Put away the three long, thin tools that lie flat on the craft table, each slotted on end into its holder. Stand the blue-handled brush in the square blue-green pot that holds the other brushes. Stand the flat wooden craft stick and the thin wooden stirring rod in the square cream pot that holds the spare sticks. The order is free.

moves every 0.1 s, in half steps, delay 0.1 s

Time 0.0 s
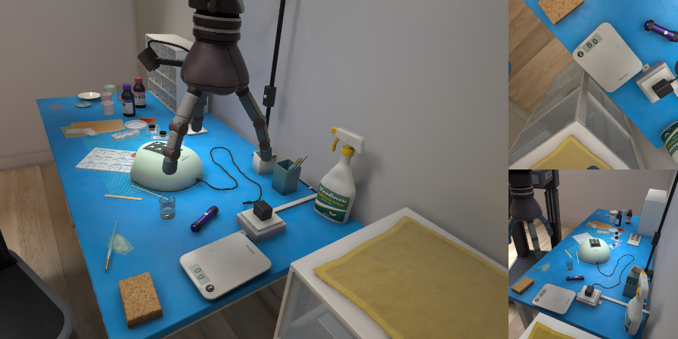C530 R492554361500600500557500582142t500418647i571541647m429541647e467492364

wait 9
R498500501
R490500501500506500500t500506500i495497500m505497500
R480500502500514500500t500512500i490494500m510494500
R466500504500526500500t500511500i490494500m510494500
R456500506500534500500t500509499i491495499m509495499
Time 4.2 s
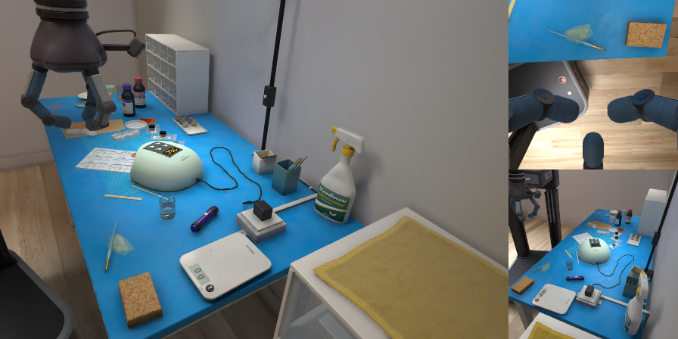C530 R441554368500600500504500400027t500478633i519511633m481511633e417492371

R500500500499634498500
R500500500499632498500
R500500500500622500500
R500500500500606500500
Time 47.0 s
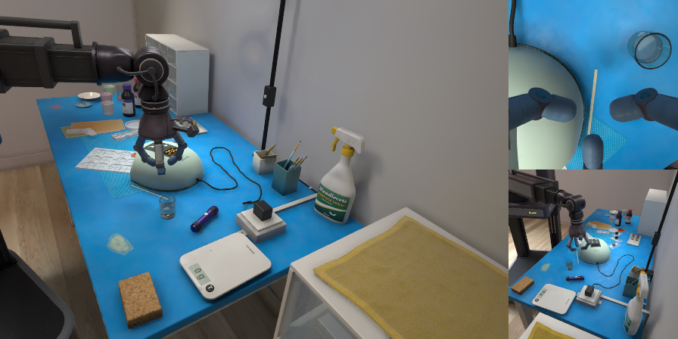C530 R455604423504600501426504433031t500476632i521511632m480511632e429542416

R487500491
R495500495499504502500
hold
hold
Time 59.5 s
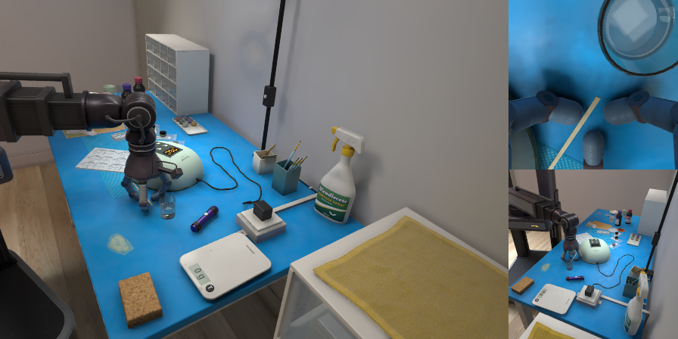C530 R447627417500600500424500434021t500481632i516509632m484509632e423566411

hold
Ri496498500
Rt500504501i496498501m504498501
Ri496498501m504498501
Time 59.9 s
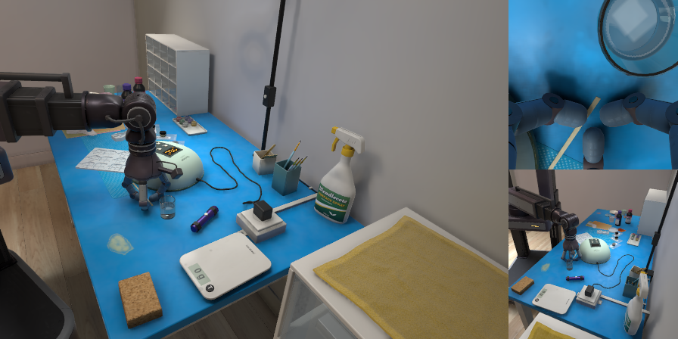C530 R447627417500600500424500434014t500486632i513507632m487508632e423566411

Rt500504501i496498501m504498501
Rt500504500i496498500m504498500
Rt500504500i496498500m504497500
Rt500499500i501500500m504497500
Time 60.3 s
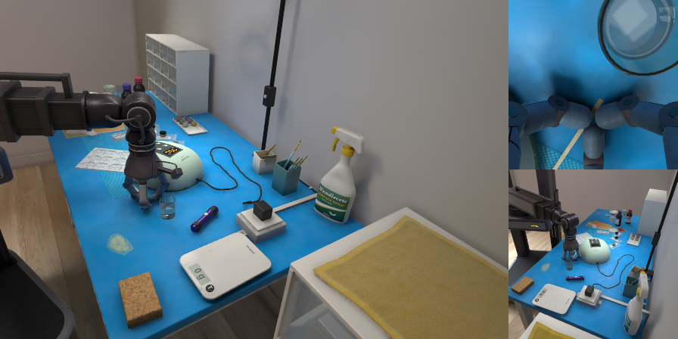C530 R447627418500600500425500434005t500490633i509506633m491506632e423566411

Ri501500500m504497500
Rt500501499i499498499m500499499
Rt500504499i496497498m502499498
Ri495497498
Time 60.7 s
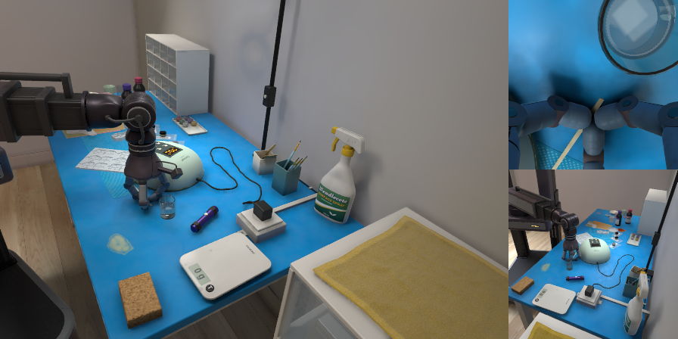C530 R447627418500600500425500434002t500489632i508505632m494504632e422566411

Rt500503499i496497498m503498498
hold
hold
R501500496
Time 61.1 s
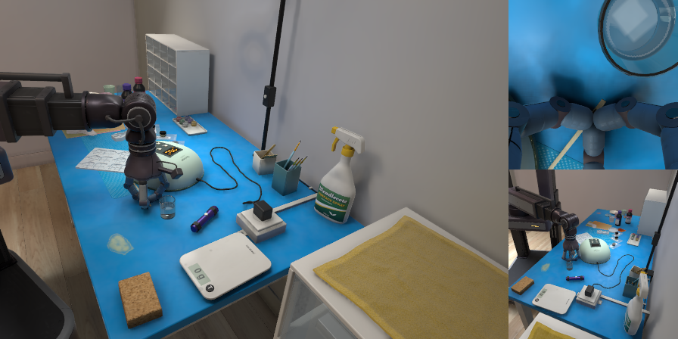C530 R447627417500600500425500434001t500491632i507505632m494504632e423566411

R502500493
R504500491
R505500488
hold
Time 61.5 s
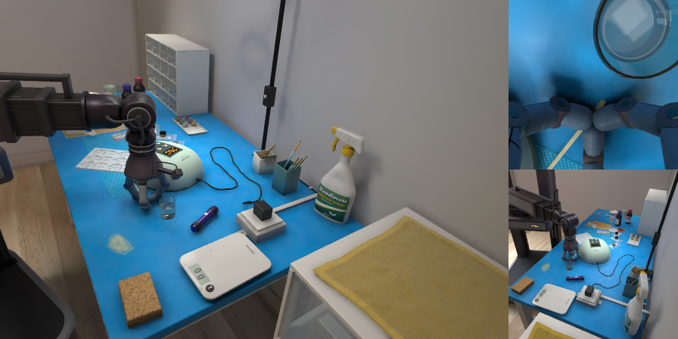C530 R447627417500600500425500434001t500491632i507505632m493504632e423566410

R504500493
hold
R501500496
hold
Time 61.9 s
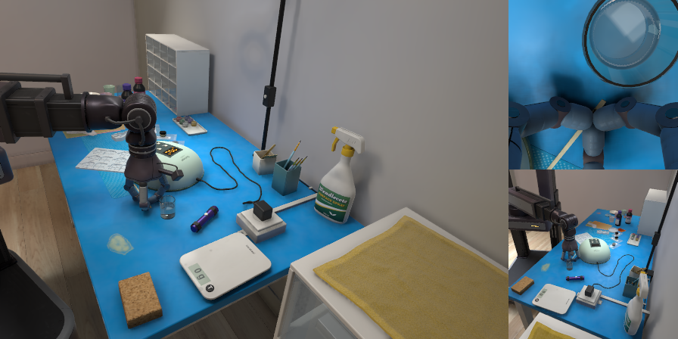C530 R447627416500600500424500434001t500491632i507505632m493504632e423566409

hold
R499496498
R499484498e500484500
R500468500e500468500
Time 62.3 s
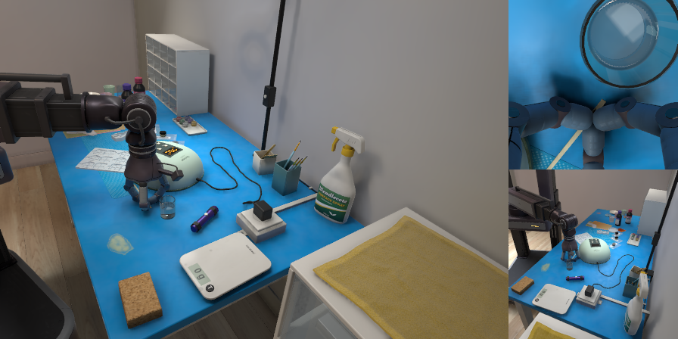C530 R447627416500600500424500434001t500491632i507505632m494504632e423565409

R500450500e500454500
R500434500e500446500
R500428500e500442500
R500428500e500442500
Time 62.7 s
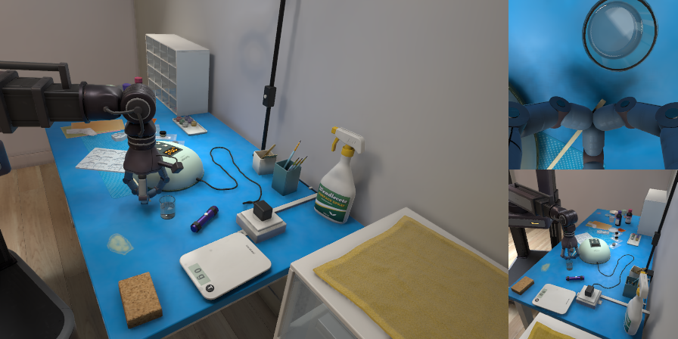C530 R447622415500600500424500434001t500491632i507505632m494504632e423559409

R500428500e500442500
R500430500e500442500
R500430500e500442500
R500436500e500442500
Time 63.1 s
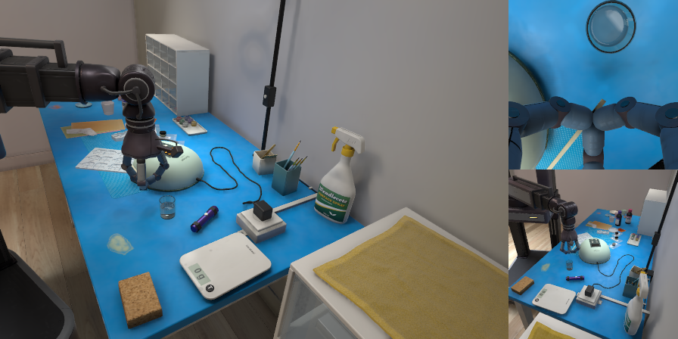C530 R447610415500600500424500434001t500491632i507505632m494504632e423549409

R500450500e500450500
hold
hold
hold
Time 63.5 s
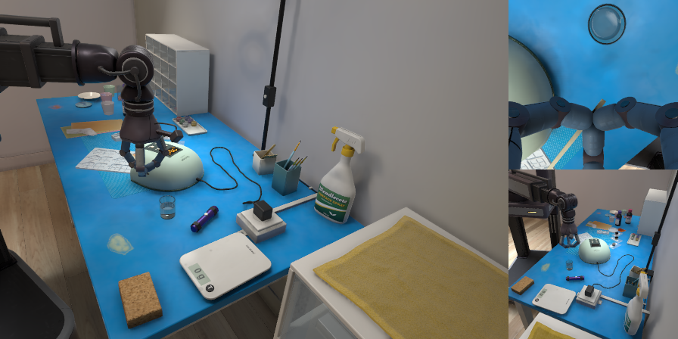C530 R447602415500600500425500434001t500491632i507505632m494504632e423540409

hold
R510500507501494496500
R521500517504490491500
R537498527506482484500
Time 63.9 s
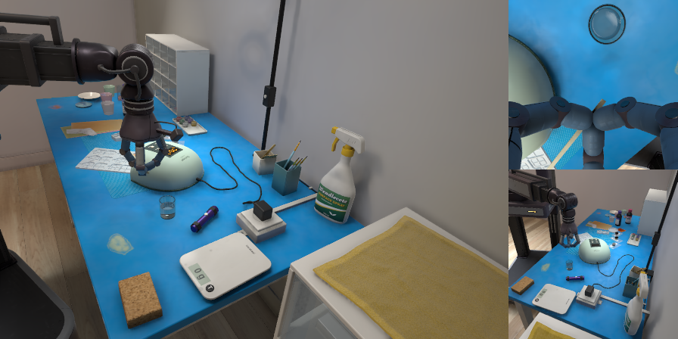C530 R448602416500600500425500434001t500491632i507505632m494504632e423540409

R546496537509476479500
R556494544509470474500
R562492551509468473500
R565488552508466471500
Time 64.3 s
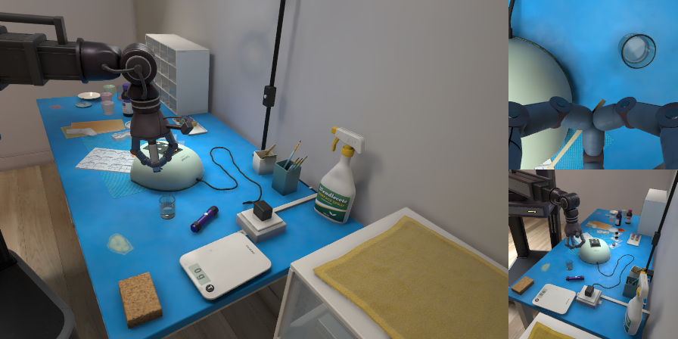C530 R455601421511599505434511425001t500491632i507505632m494504632e424540412

R567486554508466469500
R565482554505466467500
R565480554505468467500
R565478552503468466500
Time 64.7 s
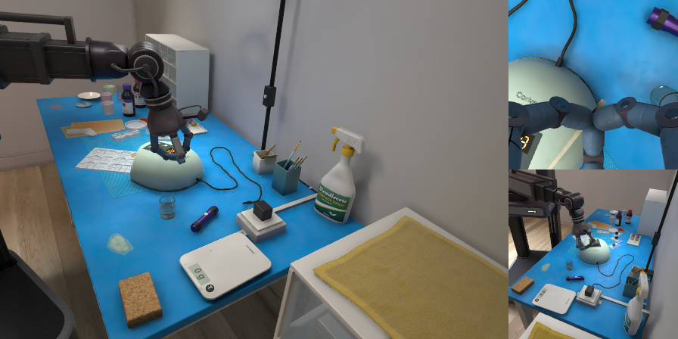C530 R467599430526596512453524415001t500491632i507505632m494504632e427540415

R567474552501468466500
R567472552500468465500
R567470554500470465500
R565466554498470463500
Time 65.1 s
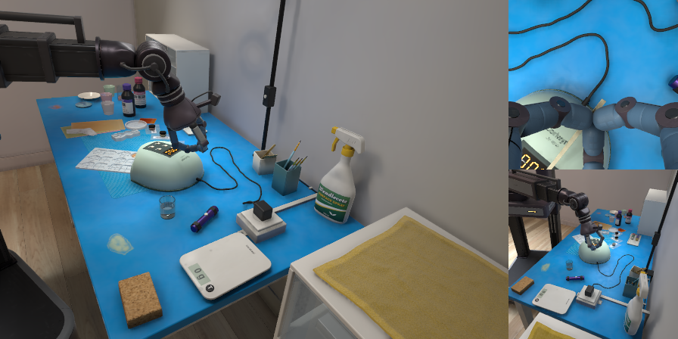C530 R478595439541589519475531408001t500491632i507505632m494504632e429540419

R567464554498472463500
R567462552495472462500
R567460552495472462500
R565458554493474462500
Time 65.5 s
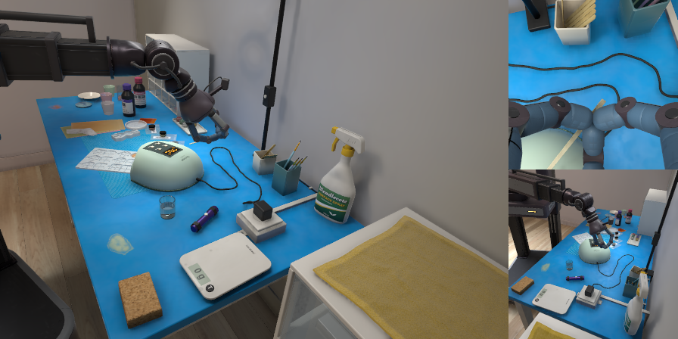C530 R490589449555579526498533405001t500491632i507505632m494504632e433540424

R565456554493474460500
R567452554491476461500
R567450554490478459500
R567448554490478459500
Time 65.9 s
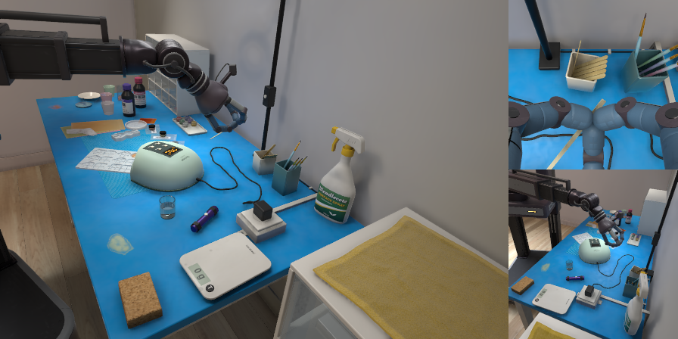C530 R500583457565569531517528405001t500491632i507505632m494504632e437540429

R567448554488480460500
R565448552489482462500
R562450549489484462500
R554452543490486465500
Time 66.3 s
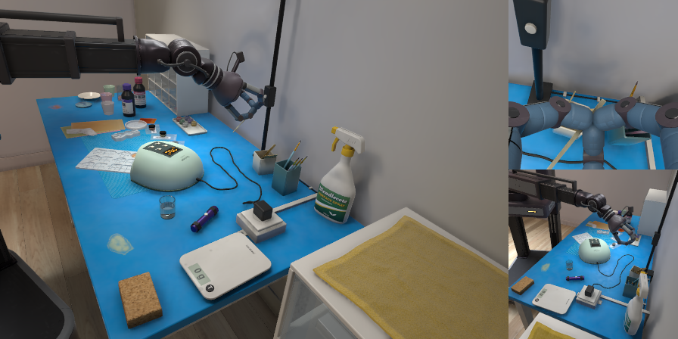C530 R513573467576553537535514407001t500491632i507505632m494504632e443540435

R546458537491488469500
R535468527493492477500
R524478520496494485500
R513488511497498490500
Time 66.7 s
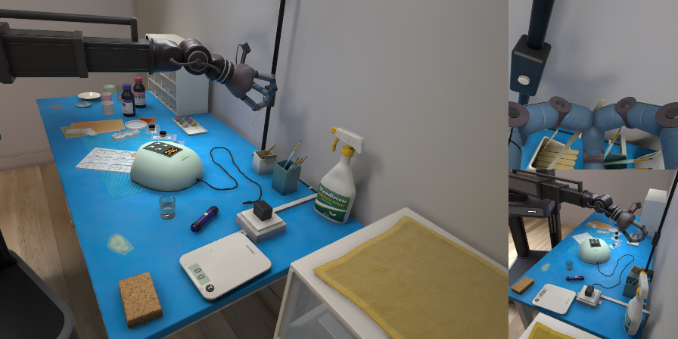C530 R522566474582541540543502410001t500491632i507505632m494504632e448540439

hold
R502498501
hold
hold
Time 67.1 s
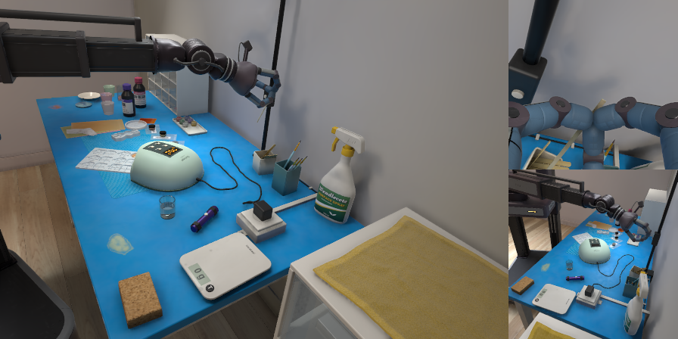C530 R523564475583539540544499410001t500491632i507505632m494504632e449540440

R500504500
R500516500e499516498
R500534500e499534498
R500552500e502548499
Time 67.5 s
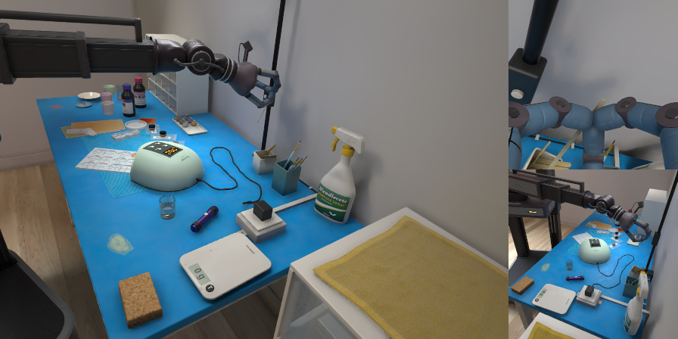C530 R524565475583538540544499410001t500491632i507505632m494504632e449541440

R500566500e502556499
R500572500e504558501
R500570500e502558499
R500564500e502558499
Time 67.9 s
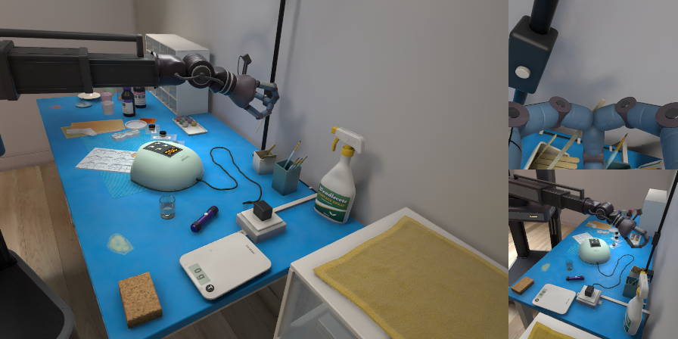C530 R524573475583539540544499410001t500491632i507505632m494504632e450550440

R500558500e499558498
R500546500e497554497
hold
hold
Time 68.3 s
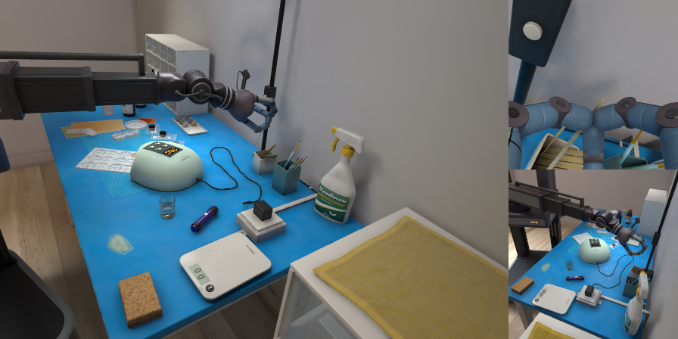C530 R524584475583539540544499410001t500491632i507505632m494504632e450560440

hold
hold
R505500505
R513500509
